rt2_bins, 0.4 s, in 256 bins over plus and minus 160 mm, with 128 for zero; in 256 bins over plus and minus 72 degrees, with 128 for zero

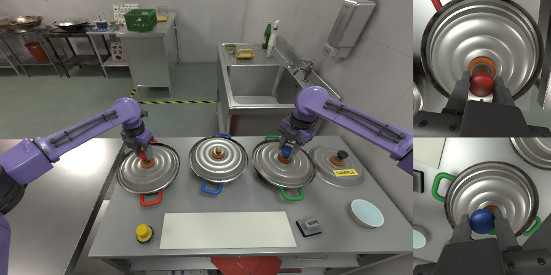R 553 -316 199, 0 0 -100, 83 56 0, 38. L 592 222 154, 0 0 -100, 34 94 0, 38. Base. Camera 131 -4 682, 72 -3 -70, -4 -100 0

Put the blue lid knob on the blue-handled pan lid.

0 149 193 121 128 128 188 255 128 128 130 128 128 83 255 128 128 128
